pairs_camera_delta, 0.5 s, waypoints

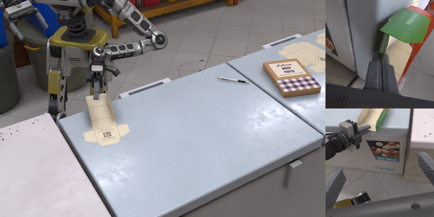R -525 -313 1699, 58 82 1, -65 47 -59, 110. L -274 -47 1722, 3 90 -44, 12 -44 -89, 0. Camera 1044, -1 -79 -62

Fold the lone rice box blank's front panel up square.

L: position x=+24 y=+1 z=-19 rotation rx=+19.7 ry=-5.4 rz=+4.3 grip=+1
